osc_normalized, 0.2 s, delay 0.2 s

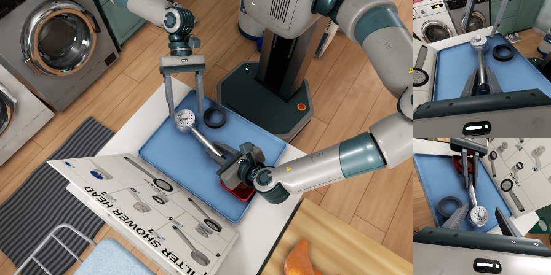R 591 61 82, 51 55 -67, 85 -43 29, 81. L 609 190 26, -6 -82 -58, -100 7 0, 26. Base. Camera 836 433 806, -28 -33 -90, -70 71 -4

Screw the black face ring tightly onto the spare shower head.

[-0.061, 0.043, 0.007, -0.289, -0.084, 0.350, -0.44, 0.000, 0.000, 0.000, 0.000, 0.000, 0.000, 1.00, 0.000, 0.000, 0.000]
